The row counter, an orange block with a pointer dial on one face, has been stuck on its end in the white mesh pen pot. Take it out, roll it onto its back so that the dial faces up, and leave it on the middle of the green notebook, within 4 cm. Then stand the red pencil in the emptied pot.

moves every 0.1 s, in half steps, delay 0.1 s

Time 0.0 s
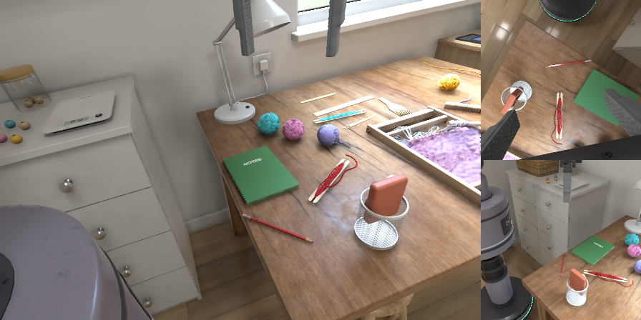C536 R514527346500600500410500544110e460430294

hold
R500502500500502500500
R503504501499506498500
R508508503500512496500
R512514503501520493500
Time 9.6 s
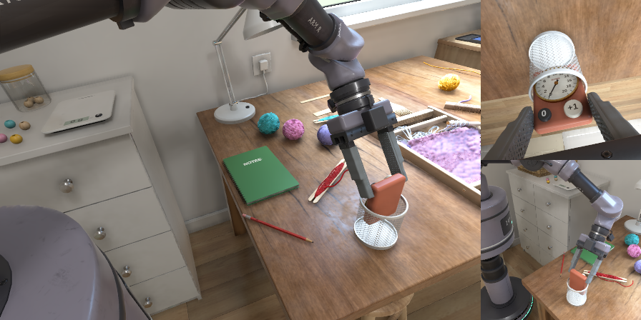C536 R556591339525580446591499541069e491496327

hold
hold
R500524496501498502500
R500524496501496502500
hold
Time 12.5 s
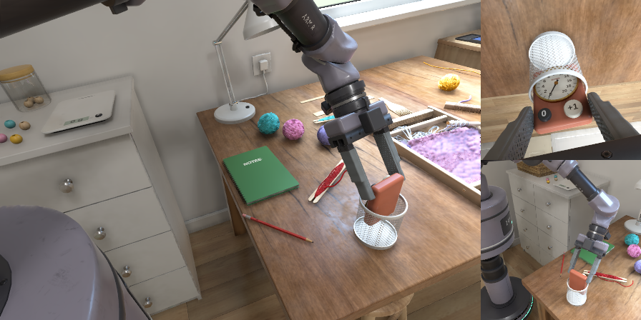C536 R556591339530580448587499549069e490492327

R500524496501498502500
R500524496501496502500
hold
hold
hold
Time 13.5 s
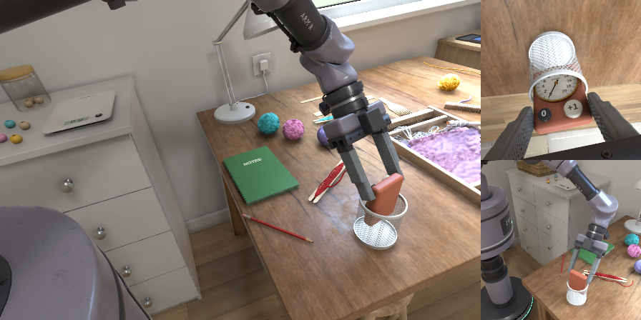C536 R556591339531580449586499551069e490491327

R500524496501496502500
hold
hold
hold
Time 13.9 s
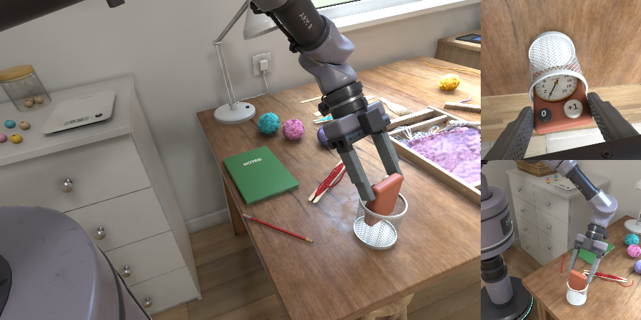C536 R556591339532580449585499552069e490490327

R500524496501498502500
hold
R500524496501496502500
hold
hold
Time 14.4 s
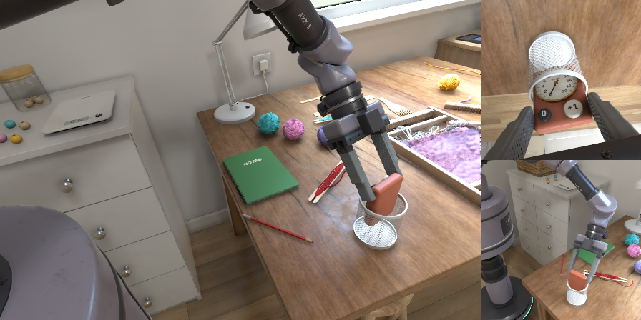C536 R556591339532580450584499554069e490490327

hold
R500524496502496504500
hold
hold
R500524496501498502500
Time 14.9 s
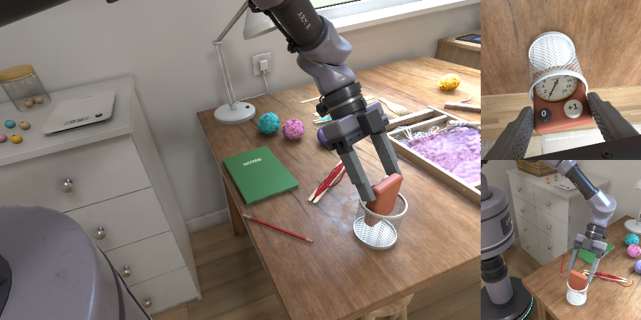C536 R556591339533580450584499555069e489489327

R500524496501496502500
hold
hold
hold
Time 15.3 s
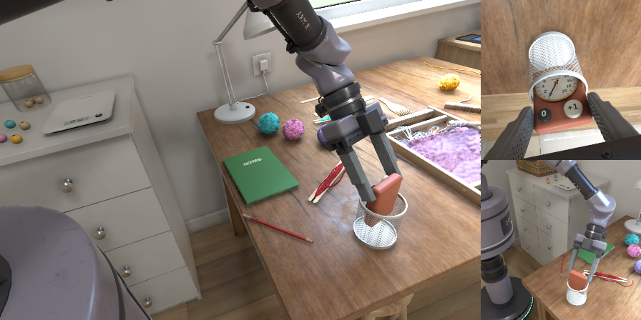C536 R556591339534580451583499556069e489488327

R500524496502496504500
hold
hold
R500524496501498502500
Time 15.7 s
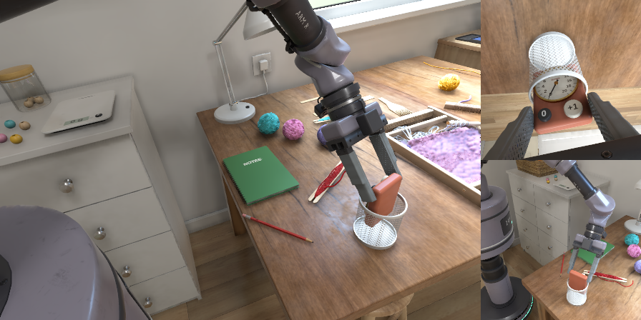C536 R556591339534580451582499557069e489488327

R500524496501496502500
hold
hold
R500524496502496504500
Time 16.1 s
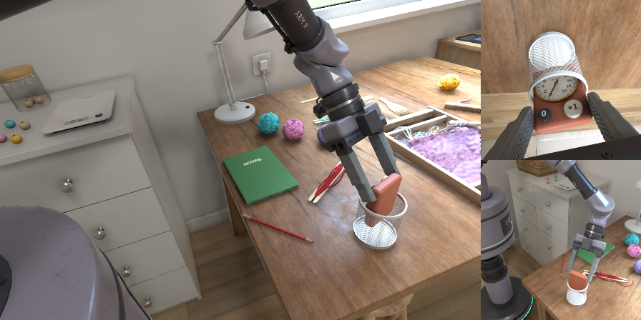C536 R556591339535580452581499558069e489487327

hold
hold
R500524496501498502500
R500524496501496502500
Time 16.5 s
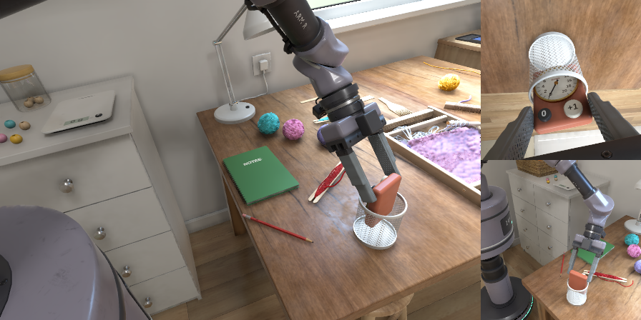C536 R556591339536580452581500559069e489487327

hold
hold
R500524496502496504500
hold
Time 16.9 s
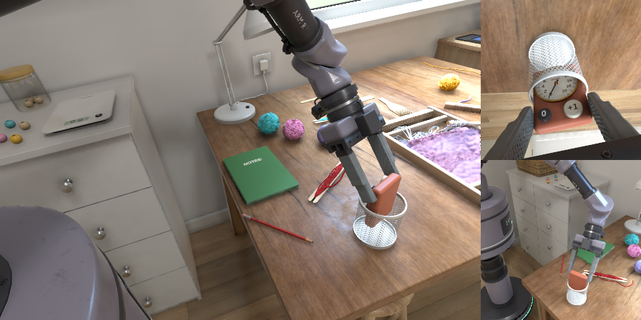C536 R556592339536580452580499560069e489487327

hold
R500524496502496504500
hold
hold
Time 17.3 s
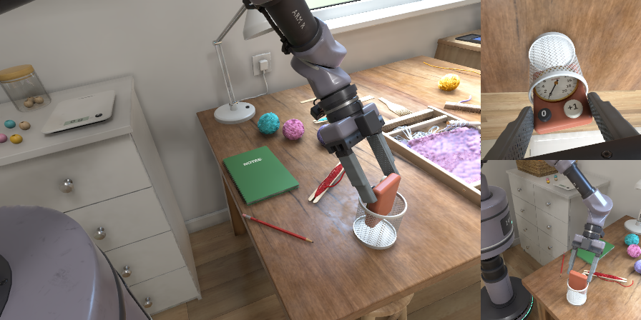C536 R556592339537580453579499562069e489486327

R500522496501496502500
hold
hold
R502524495502498504500
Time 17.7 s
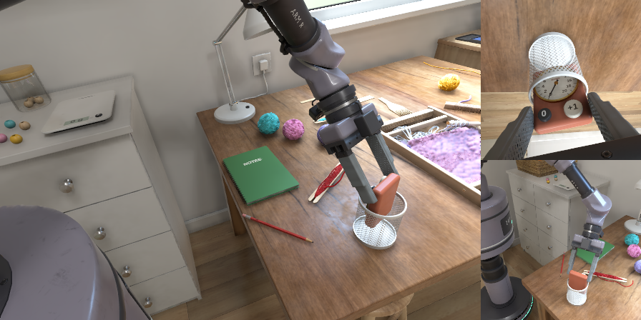C536 R556592339538580454578499563069e488485327

hold
R500524496501498502500
hold
R502524495502496504500
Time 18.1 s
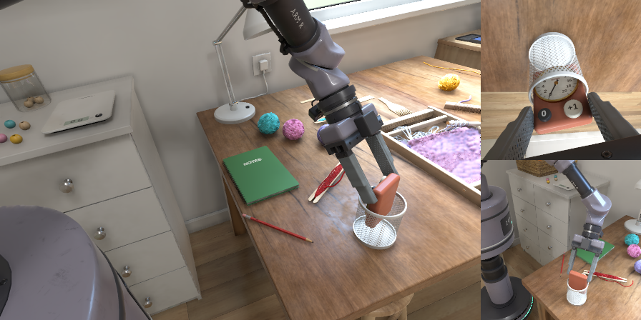C536 R556592339539580454577499564069e488485327

hold
R500522496501498502500
R501512497501500502500
R500500500500498500500
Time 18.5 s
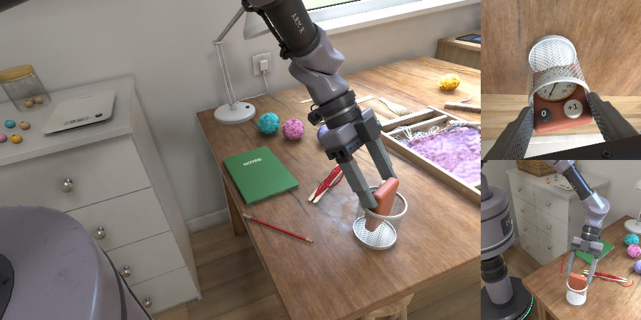C536 R556595338539581455576500565069e489485327

R500498500500498500500
R500500500500498500500
R500500500500498500500
hold
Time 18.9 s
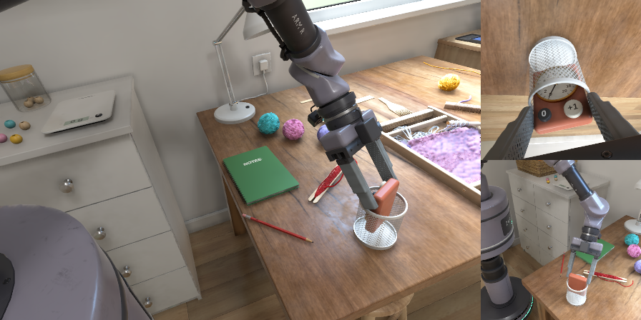C536 R556595338539581456575500566069e489485327

hold
R500498500
R500492500
R499482498
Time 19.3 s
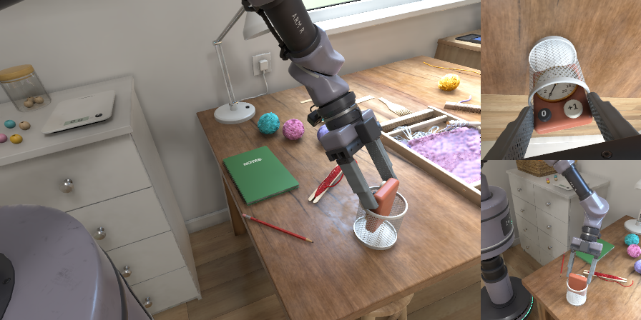C536 R556594338539581456574500567069e489485327

R501472497
R502458499
R500448500
R500444500
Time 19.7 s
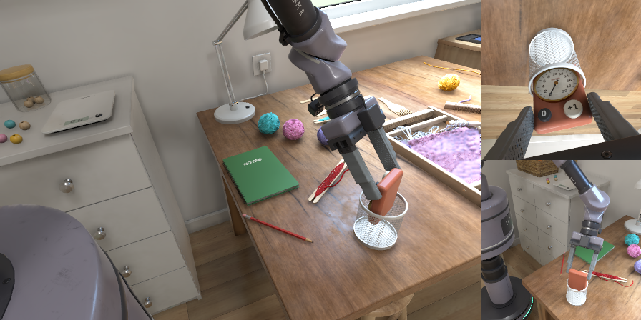C536 R556587338540581457574500567069e488480325

R500446500
R500456500
R500466500
R500476500
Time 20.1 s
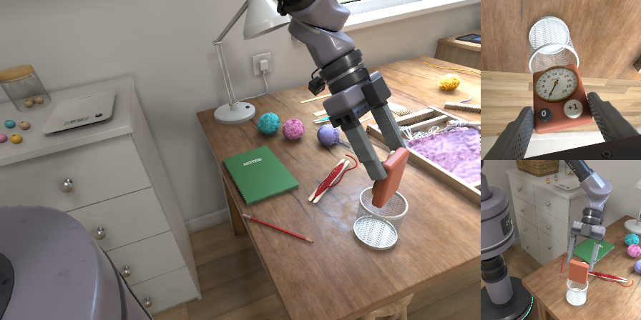C536 R556576338539581457574500567069e486472323

R500484500
hold
hold
hold
R497500503501500502500
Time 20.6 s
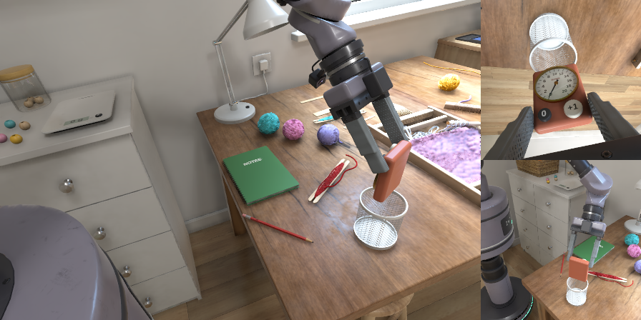C536 R556573338539581456574500567069e485470323

R493498508504500505500
R485496515510500509500
R475496522515500513500
R466496531520500520500
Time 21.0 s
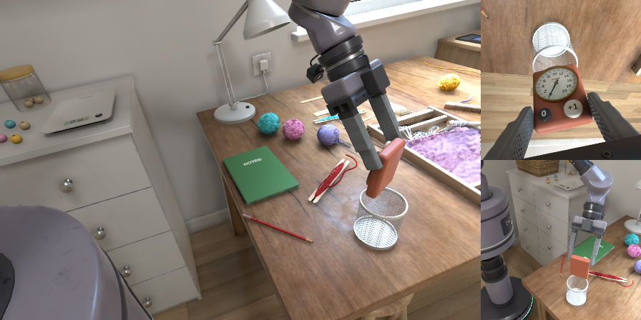C536 R553573341536585461574500567069e485468322

R460496538526500523500
R452498545530500528500
R446500550534500531500
R445502553534500533500
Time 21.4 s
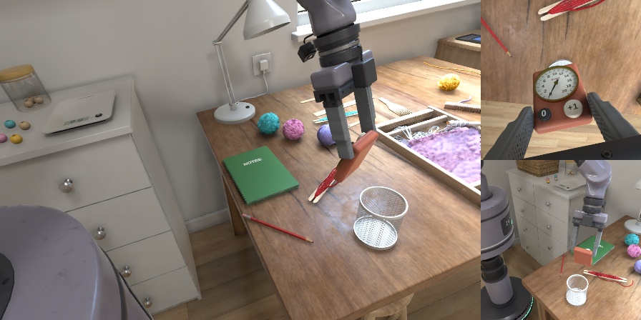C536 R544572350520596478574500567069e483463319

R442508552535500535500
R443514554537500534500
R444520556537502534500
R443526554537502534500
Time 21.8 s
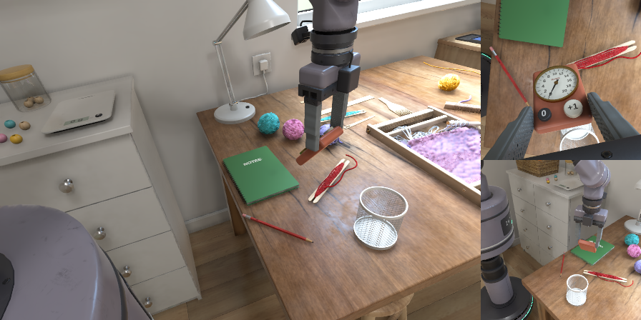C536 R532575362497600504574500567069e485461316

R443530554537500534500
R445538553536500532500
R445544553536502532500
R445550553538502531500
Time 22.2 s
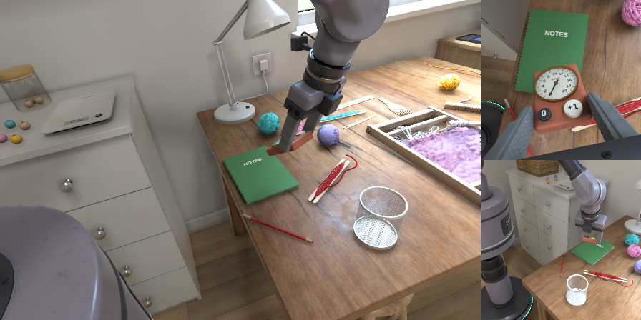C536 R519582374474592529575501567069e490467315

R446554550538502531500
R448560550536502532500
R450564549536500532500
R458564538531502526500
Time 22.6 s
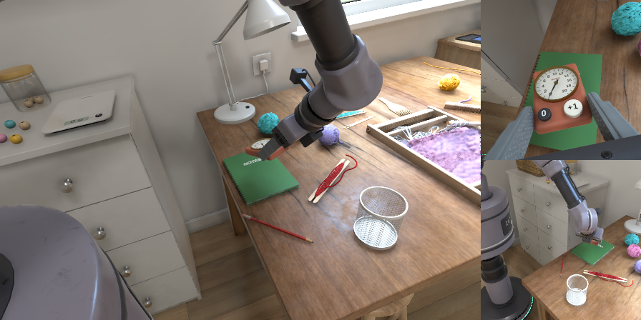C536 R507595385454573551575501567069e496483318

R470562526523502518500
R484550514
R494536505503502503500
R498518501
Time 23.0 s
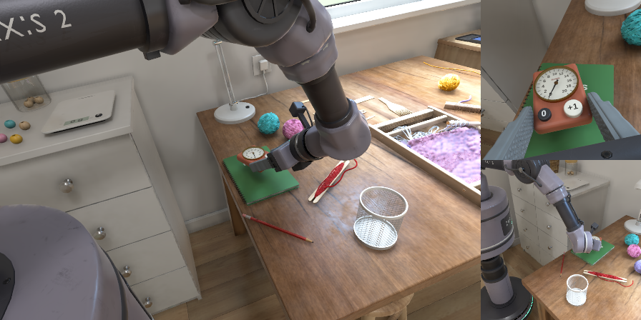C536 R502607391447560560575500567069e499503319

hold
hold
hold
R500506500
R500514500
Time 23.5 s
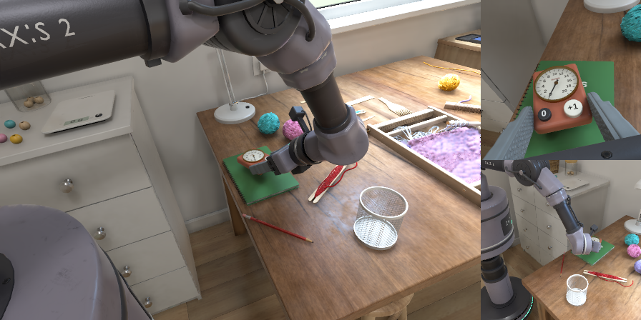C536 R502608391447560560575500566069e499505319

R500522500
R500526500
R500522500
R500516500
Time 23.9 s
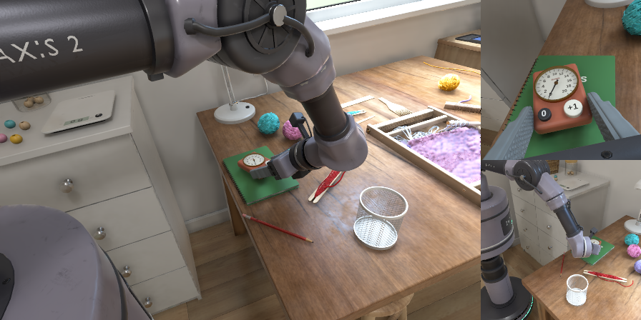C536 R502613391447560560575500566069e499510319

R500510500
R500506500502500499513
hold
hold
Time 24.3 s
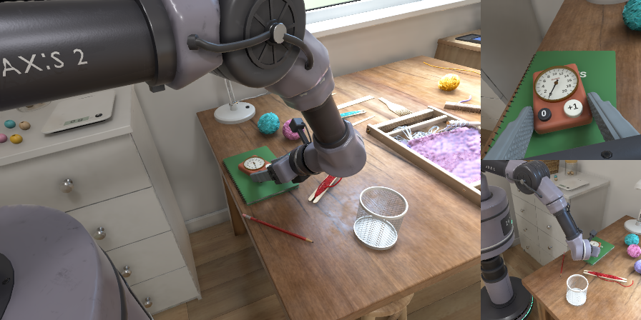C536 R502615391447559561575500566069e499512319

hold
hold
hold
R502492499
R505484496500500500503
